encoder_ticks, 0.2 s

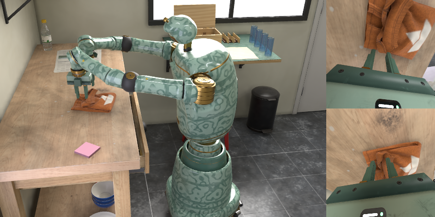R joints 108 27 -77 75 -131 124 107, 612 -150 963, 1 9 -100, -98 20 1, 30. L joints 107 -10 -63 32 119 -131 -13, 642 -13 962, -2 -7 -100, -98 20 1, 30. Torso joints 202. Base. Camera 504 1521 1737, -15 -86 -49, -99 16 1
3274,2355,1168,2902,553,3461,3267,30,3264,1933,1332,2415,3408,562,1898,30,202,0,0,2048

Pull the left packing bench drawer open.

3283,2362,1170,2925,550,3466,3279,30,3237,2003,1321,2578,3452,536,2006,30,202,0,0,2048
